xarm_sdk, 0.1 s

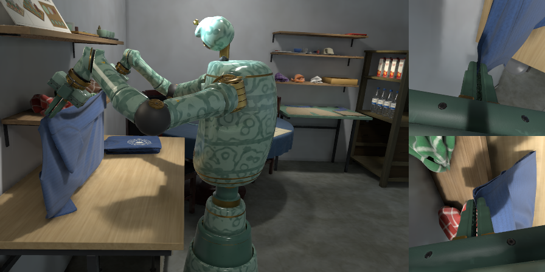R 602 -340 1197, 65 1 -76, -76 0 -65, 4. L 601 286 1196, 64 0 -77, -77 -1 -64, 4. Base. Camera 186 1241 1397, -6 -96 -26, -100 5 5
right.set_servo_cartesian([601.8, -339.6, 1197.1, -139.3, 0.3, -89.7])
right.set_gripper_position(31)
left.set_servo_cartesian([600.8, 286.0, 1196.2, -139.9, -0.5, -89.7])
left.set_gripper_position(27)
base.move(0.0, 0.0, 0.0)

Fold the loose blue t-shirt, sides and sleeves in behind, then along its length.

right.set_servo_cartesian([594.0, -339.9, 1170.5, -139.3, 0.2, -89.6])
right.set_gripper_position(0)
left.set_servo_cartesian([592.4, 286.9, 1169.8, -139.9, -0.5, -89.7])
left.set_gripper_position(0)
base.move(0.2, -0.1, 0.0)
